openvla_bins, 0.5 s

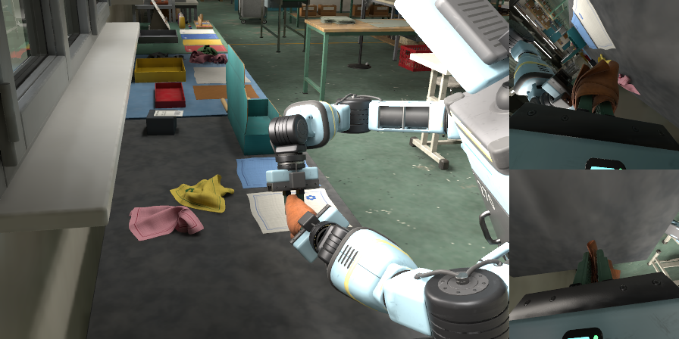R 94 119 1185, 8 100 0, 96 -8 25, 12. L 105 114 1138, -26 -15 95, -71 69 -8, 8. Base. Camera 710, 2 -92 -40

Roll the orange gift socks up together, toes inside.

128 128 128 128 128 127 12 128 128 128 128 128 128 21 128 128 128
